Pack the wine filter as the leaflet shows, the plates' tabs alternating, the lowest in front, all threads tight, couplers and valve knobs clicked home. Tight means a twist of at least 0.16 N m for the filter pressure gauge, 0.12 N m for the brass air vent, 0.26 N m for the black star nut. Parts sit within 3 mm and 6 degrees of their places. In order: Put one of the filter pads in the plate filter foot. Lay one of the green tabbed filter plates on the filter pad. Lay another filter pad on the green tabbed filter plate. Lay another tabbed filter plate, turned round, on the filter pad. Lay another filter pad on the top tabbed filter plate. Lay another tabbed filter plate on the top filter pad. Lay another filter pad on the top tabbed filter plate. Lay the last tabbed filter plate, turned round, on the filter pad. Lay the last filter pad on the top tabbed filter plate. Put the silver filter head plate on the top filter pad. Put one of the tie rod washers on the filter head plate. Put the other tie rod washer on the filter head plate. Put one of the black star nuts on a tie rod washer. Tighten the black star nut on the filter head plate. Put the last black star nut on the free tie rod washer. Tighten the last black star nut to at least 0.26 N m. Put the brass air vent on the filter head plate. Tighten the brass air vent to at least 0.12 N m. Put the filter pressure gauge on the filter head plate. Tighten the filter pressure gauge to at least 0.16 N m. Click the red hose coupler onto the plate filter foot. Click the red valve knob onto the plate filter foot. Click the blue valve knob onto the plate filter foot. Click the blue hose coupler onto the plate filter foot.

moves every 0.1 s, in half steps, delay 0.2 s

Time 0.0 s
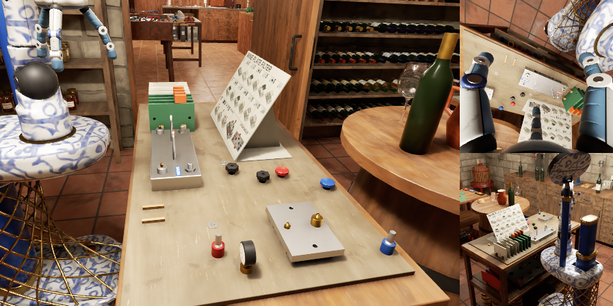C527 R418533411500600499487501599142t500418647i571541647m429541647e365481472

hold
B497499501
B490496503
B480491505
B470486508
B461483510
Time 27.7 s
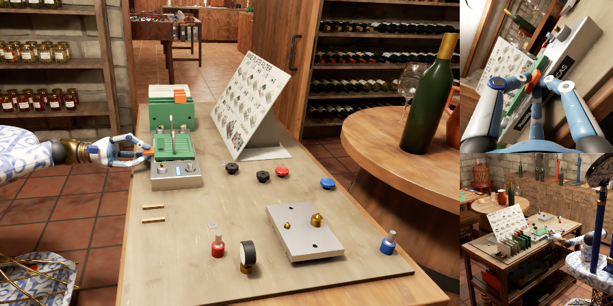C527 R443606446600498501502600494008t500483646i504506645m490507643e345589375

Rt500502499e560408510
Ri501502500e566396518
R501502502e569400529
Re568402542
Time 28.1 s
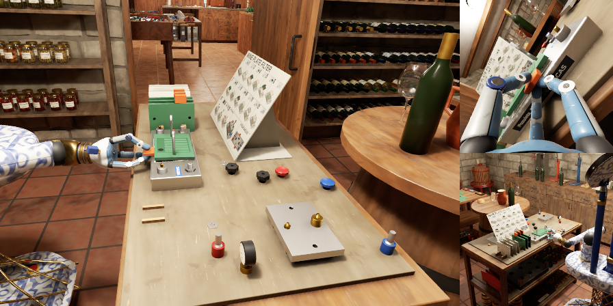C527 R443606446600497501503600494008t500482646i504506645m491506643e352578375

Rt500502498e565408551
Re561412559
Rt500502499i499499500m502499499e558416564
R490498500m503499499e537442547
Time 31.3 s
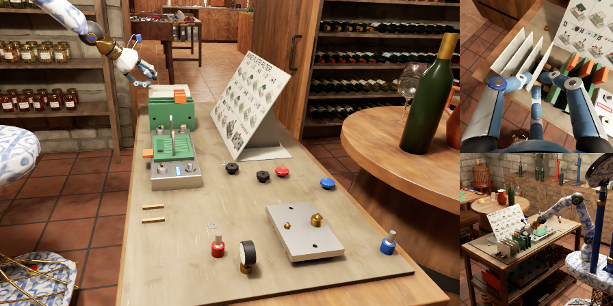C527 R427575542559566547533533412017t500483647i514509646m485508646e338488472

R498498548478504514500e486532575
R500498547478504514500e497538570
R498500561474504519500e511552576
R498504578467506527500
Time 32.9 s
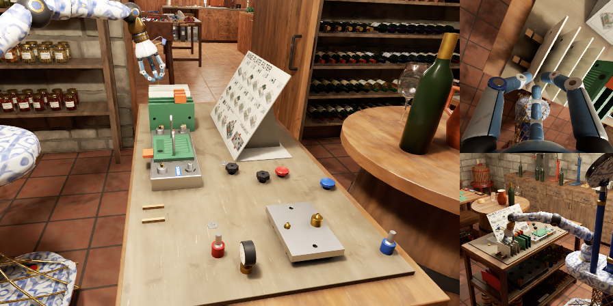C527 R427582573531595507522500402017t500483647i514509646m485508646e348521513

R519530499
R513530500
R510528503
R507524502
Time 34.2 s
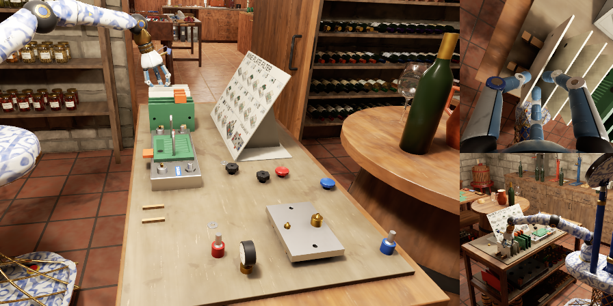C527 R431591573529595510522503403021t500482647i516510646m483510646e352525514

Rt500505500i496497500m504498500
Rt500505500i496497500m504498500
Rt500505500i496498500m504498500
Rt500500499i495497500m504497500
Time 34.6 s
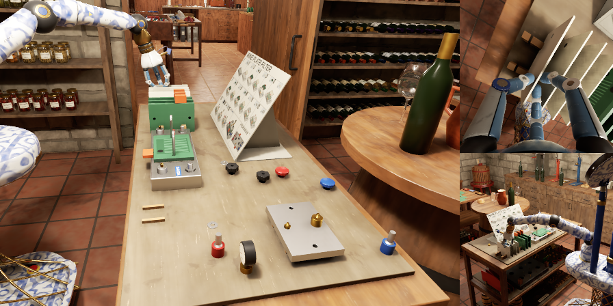C527 R431591573529595510522503403011t500488647i512507647m488507646e352525514

Ri495496500m500499500
Rt500499499i494496499
Rt500504499i496497497m504497498
Rt500518491i481488485m521488486
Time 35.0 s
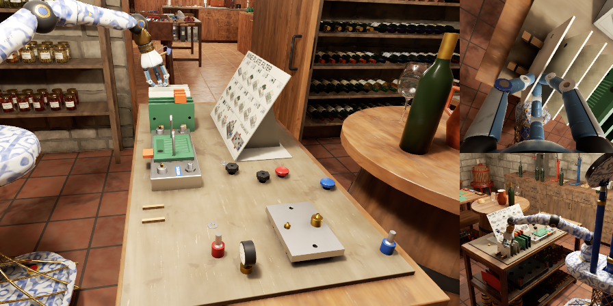C527 R431591573529595510522503403006t500488647i508506648m491506647e352525514

Rt500530481i469481469m533481471
Rt500534474i464478460m537479461
Rt500532475i465478461e512492486
Re522486476
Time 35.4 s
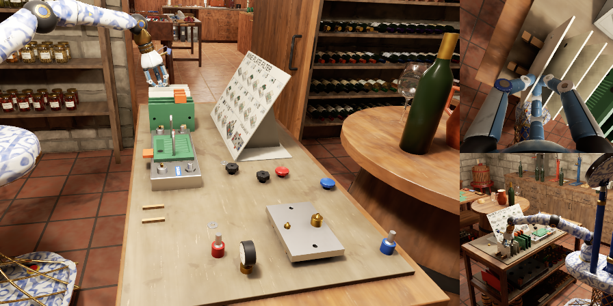C527 R431591573529595510522503403000t500490646i505504646m494504645e352525514

Rm535479463e527486473
Re527490475
Re528494474
Re528496474
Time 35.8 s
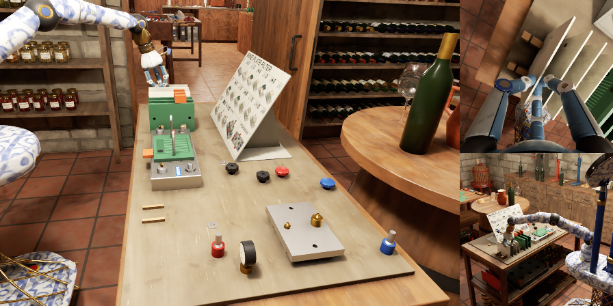C527 R431591573529595510522503403000t500492645i504505645m495505645e355523510

Re528500474
R500500500501500502500e528502474
Re529506476
R499484498
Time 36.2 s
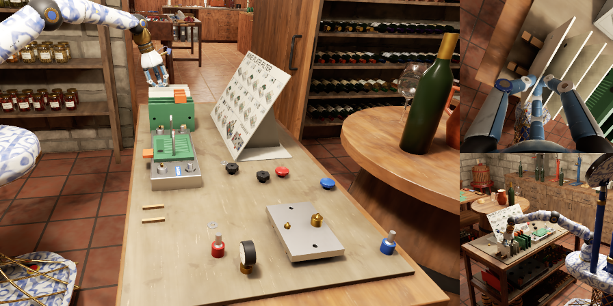C527 R431591573530595510522503403000t500492645i504505645m495505645e361522505

R494462499
R492446499502502499500
R490444497503502498500e492476486
R491438492514504495500
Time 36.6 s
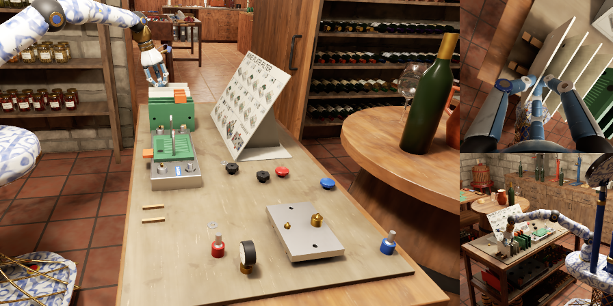C527 R431588573529595510522504403000t500492645i504505645m495505645e364522502

R491428484526506491500
R490416460540508490500
R491410434553506491500
R498420402561510492500
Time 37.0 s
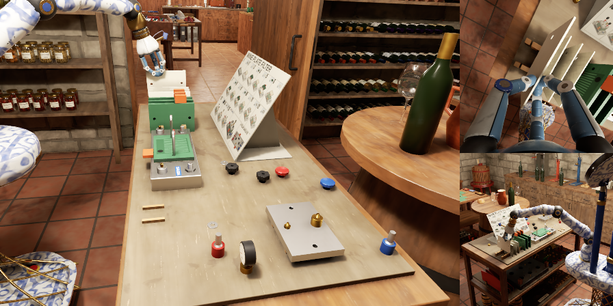C527 R429575572533592518520512403000t500492645i504505645m495505645e361511494

R503440383564518492500
R508464387555524494500
R512484402542524496500
R513496416533524498500
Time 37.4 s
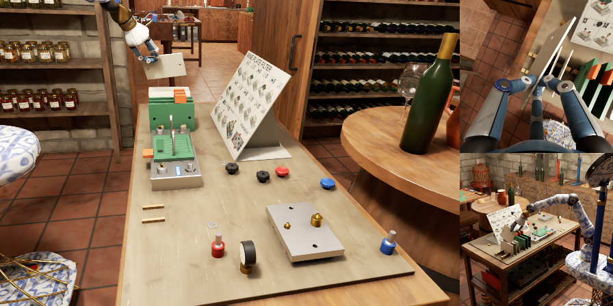C527 R428558555542575551515549414000t500492645i504505645m495505645e348490466

R514502415532528496500
R516508407532534493500
R518512397533538491500e512514394
R521518390534544489500
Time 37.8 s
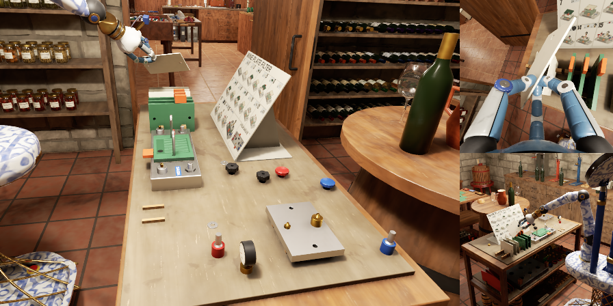C527 R431556536555558560502571429000t500492645i504505645m495505645e342486450

R520524383538548487500
R524534378537554485500
R526540377536556481500
R526546381533556481500e572560449
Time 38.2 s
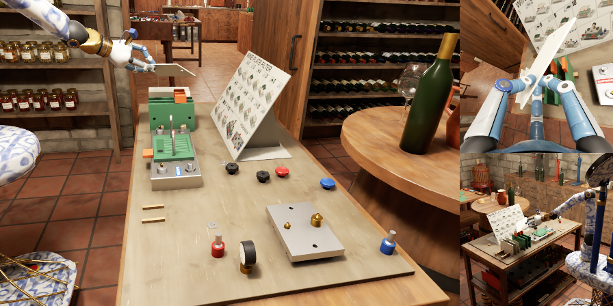C527 R436560513576540552489586450000t500492645i504505645m495505645e345490429

R528550383532556479500e584572463
R528556387531554477500e594586473
R528558393528552477500e596600479
R523552411522544479500
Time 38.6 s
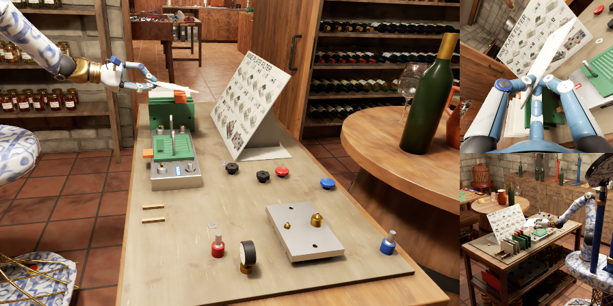C527 R442568487595518525487597478000t500492645i504505645m495505645e358502416

R519546431517536483500
R514538458510522487500
R509534481505512494500
R504522495
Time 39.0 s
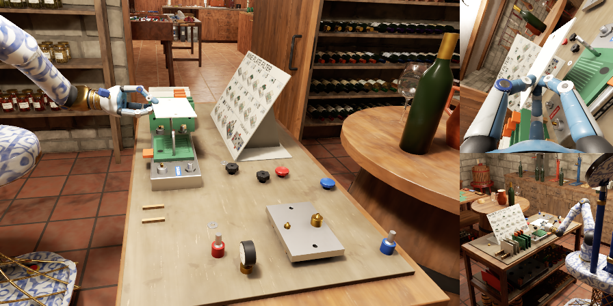C527 R446577467600503496497600497000t500492645i504505645m495505645e373520411

hold
hold
hold
R499514498496502498500
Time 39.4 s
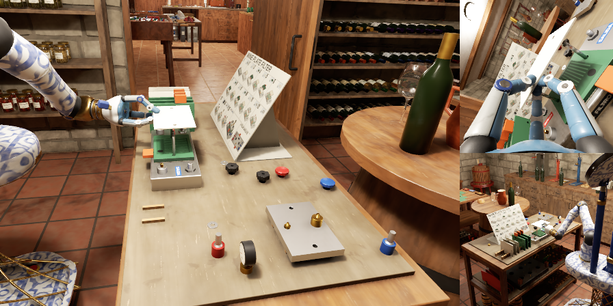C527 R447582464600500491500600500000t500492645i504505645m495505645e378526412

R496526498493504498500
R497526500494502499500
R499518498
R499512498
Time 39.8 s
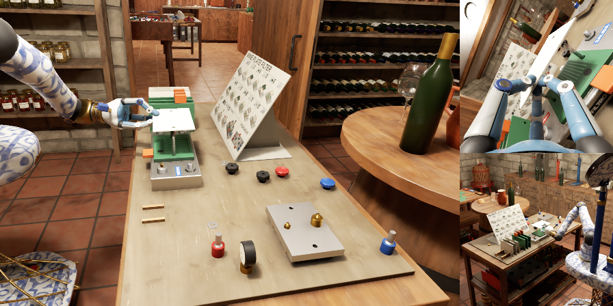C527 R447585464599499489501600497000t500492645i504505645m495505645e380528413

R500512500
R500512503501500504500
R498514501497500510500
R500520500496500518500
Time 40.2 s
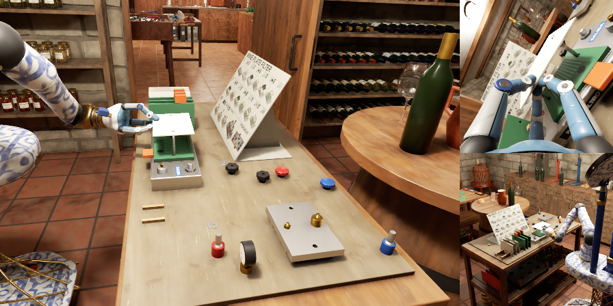C527 R447588463599499489501600496000t500492645i504505645m495505645e382531413

R500528500495500526500
R500528500496500528500
R501524502497498522500
R500522500497500512500
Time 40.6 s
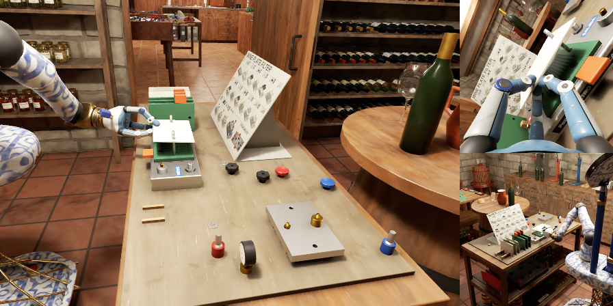C527 R447593463599510489489599494000t500492645i504505645m495505645e380529413

R500520500
R500512500
hold
hold
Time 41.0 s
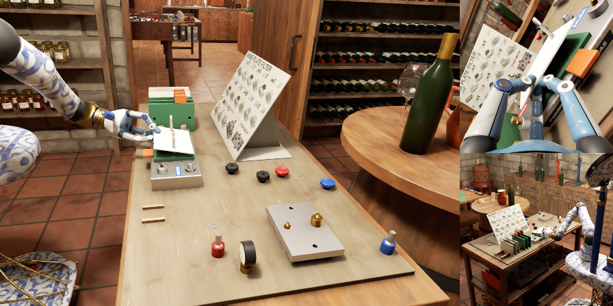C527 R447598464597520488479597491000t500492645i504505645m495505645e380529413

hold
Rt500517490i480487484m520487484
Rt500501500i499500500m501500500
Rt500499500i501500500m499500500
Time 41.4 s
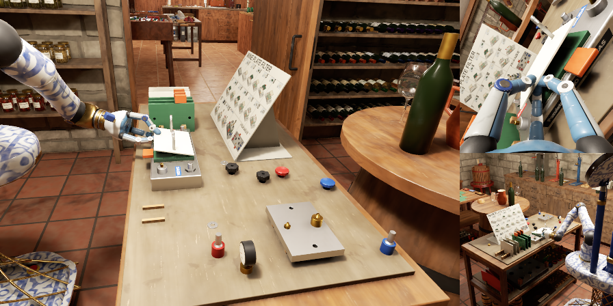C527 R447598464597520488479597491000t500492645i504505645m495505645e380529413

Rt500499500i501501500m499501500
Rt500499499i501500499m499500499
Rt500498499i502500499m499500499
Rt500497499i502501499m498501499
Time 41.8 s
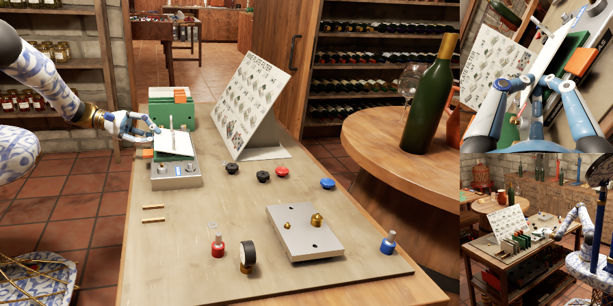C527 R447598464597520489479597491004t500489646i506507646m492506646e380529413

Ri502501500m498501500
hold
Rt500501500
R493498500
R478494504m498501501
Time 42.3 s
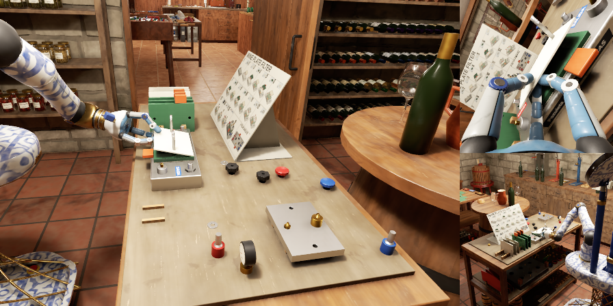C527 R447598464597520489479597491008t500486645i508507645m491506645e380529413

R466490505
R464490505m500501500
R473488510498496504500m501500500
R490482520492488509500i501500500m500500499
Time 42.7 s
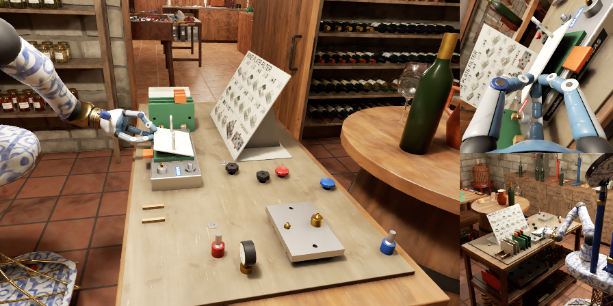C527 R443597464597520489479597491008t500487645i509508646m490507646e380528413

R507470537483478515500t500499501i503501501m498500501
R520458557475466523500t500498501i504500501
R527446577468456531500t500498501m497500501
R528438591463450535500
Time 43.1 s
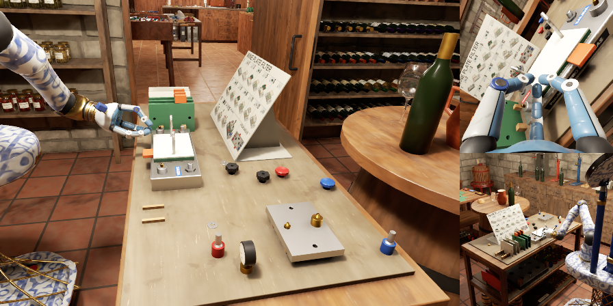C527 R440594469597525495475595484009t500487646i509508646m490507645e376521414

R528436601460446537500t500499500
R526440603460446537500t500499500i501500500
R520446595465450533500
R516454575475462523500
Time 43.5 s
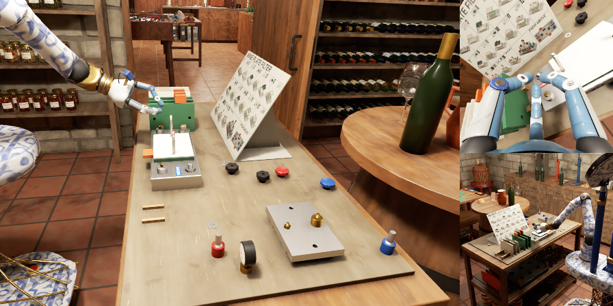C527 R446583487586548515465579450013t500485646i512507646m487507646e360500425

R515458561482470513500
R514470549484474512500
R511476549481474514500
R512474563471466521500
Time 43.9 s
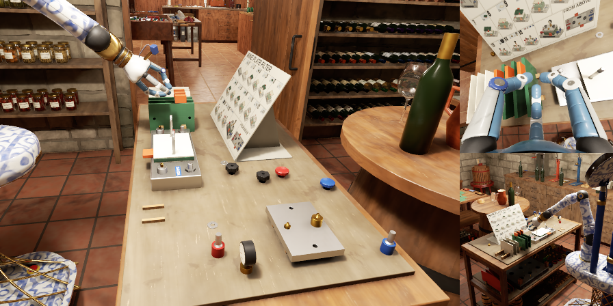C527 R449574503571566525470560426014t500485646i513507646m487507646e351490444

R513470582460454527500
R512474590454448532500
R509484586454448532500
R505496568457452529500
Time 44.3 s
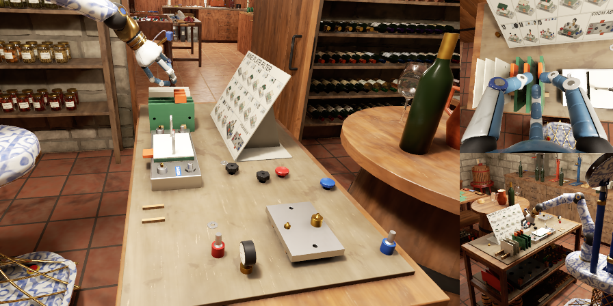C527 R451569517554581525483539410014t500484646i513507647m487507646e366500441

R504506546461456524500
R505514526470466517500
R506516511480478513500
R508522501488490507500
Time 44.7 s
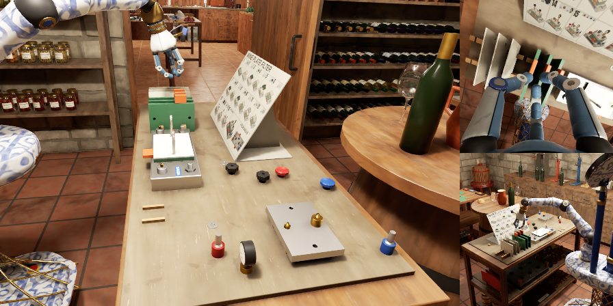C527 R452568531527596512512509401014t500484646i513507647m487507646e382517462

R507528500
R504520499
hold
hold
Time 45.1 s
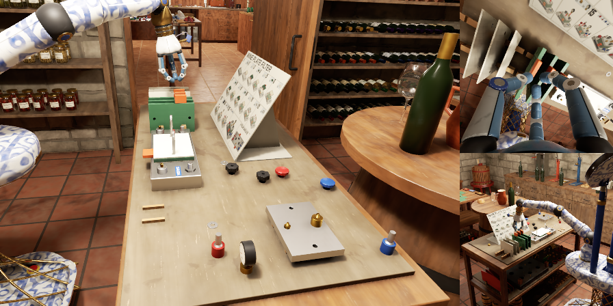C527 R452573533520598505522500402014t500484646i513507647m487507646e384524472

hold
R504516499t500495500i505503500m495503500
R510532500t500493500i506504500m494504500
R512540499
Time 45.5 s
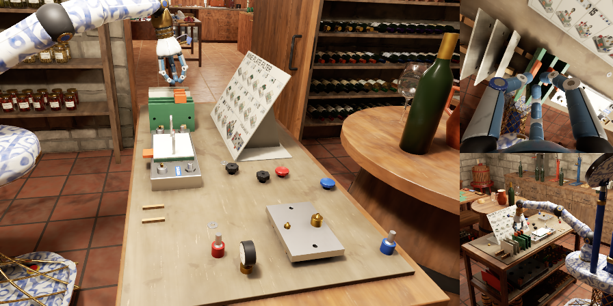C527 R453574532520598505522500402015t500484646i513507646m487507646e384524471

R510534500
R507528500
R506526501
R503516500
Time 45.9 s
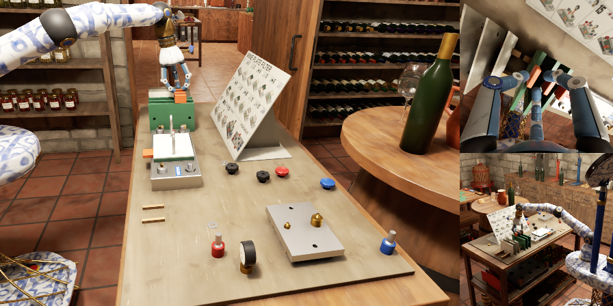C527 R455581532520598505522500402028t500478646i519511647m481511646e386527471

hold
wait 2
Rt500502500i498499500m502499500
Rt500505500i496497500m503498500
Rm503498500
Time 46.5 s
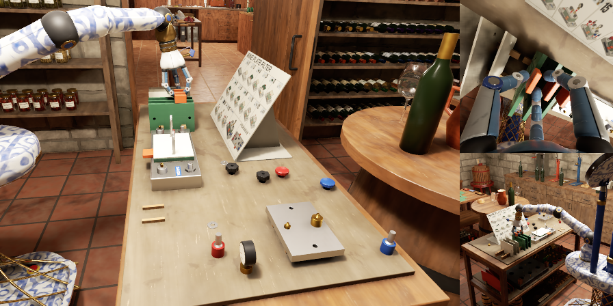C527 R455584533520598505522500402028t500478646i519511647m481511646e387529471

Rt500505500i496497500m504498500
Rt500505500i495498500m504498500
Ri495498500m504498500
Rt500499500i495497500m504498500
